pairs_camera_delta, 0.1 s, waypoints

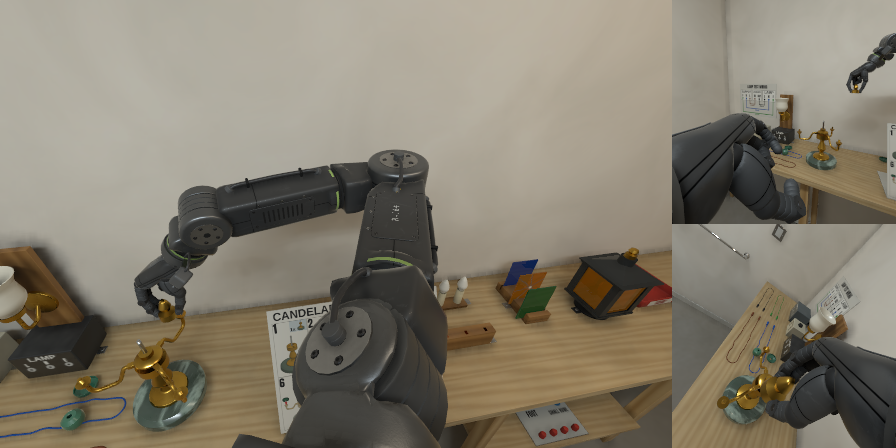R -285 145 493, -1 86 51, -100 -3 4, 18, tips 12 24 104, 19 57 105, 5 52 105, -8 36 47, -18 35 42. L -264 516 107, 20 6 98, 79 59 -20, 20, tips 13 -17 90, 14 -62 91, 5 -36 63, -8 -34 55, -18 -33 50. Base. Head -77 34. Camera 1605, 0 -83 -56

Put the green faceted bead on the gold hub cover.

R: position x=+0 y=+0 z=+0 rotation rx=-0.1 ry=+0.2 rz=+0.0 grip=-14 thumb thumb_x=+2 thumb_y=+20 thumb_z=-7 index index_x=-2 index_y=-14 index_z=-4 middle middle_x=-1 middle_y=-8 middle_z=-4 ring ring_x=+0 ring_y=+0 ring_z=+0 little little_x=+1 little_y=-1 little_z=+1 | L: position x=+0 y=+0 z=+0 rotation rx=+0.0 ry=+0.0 rz=+0.0 grip=+1 thumb thumb_x=+0 thumb_y=+0 thumb_z=+1 index index_x=+0 index_y=+0 index_z=+0 middle middle_x=+0 middle_y=-1 middle_z=+0 little little_x=+0 little_y=+0 little_z=+0 | base forward=+47 left=+40 turn_left=-10.0 | head pan=+0.3 tilt=+0.0
